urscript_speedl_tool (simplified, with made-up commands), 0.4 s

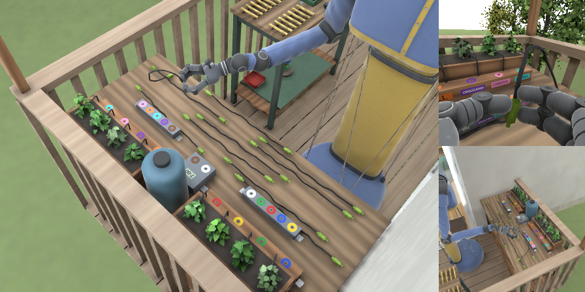R -164 1204 1182, -94 26 -22, -23 -1 97, 5, tips 0 -11 157, 15 16 158, -15 17 160. Base. Camera 2195, 0 81 58, 100 0 0

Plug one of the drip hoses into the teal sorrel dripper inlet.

speedl(in_tool([0.029, 0.073, 0.217, -0.07, 0.50, 0.06]), a=5)
rq_move(255)
set_thumb([0.000, 0.000, 0.000])
set_index([0.000, 0.000, 0.000])
set_middle([0.000, 0.000, 0.000])
set_base([0.000, 0.000, 0.000])
